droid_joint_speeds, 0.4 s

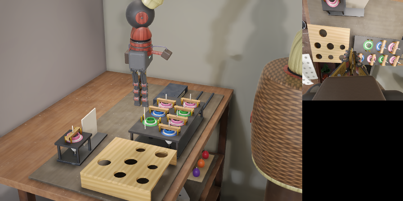R joints -25 15 39 91 -7 34 23, 525 206 211, 2 -7 -100, 14 -99 7, 1. Torso joints 419. Base. Camera 89 1158 687, 36 -84 -41, -92 -39 0

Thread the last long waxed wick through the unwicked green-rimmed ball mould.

[-0.47, 0.15, 0.00, -0.17, -0.54, 0.11, 0.29, 1.00, 0.000, 0.000, 0.000, 0.000]
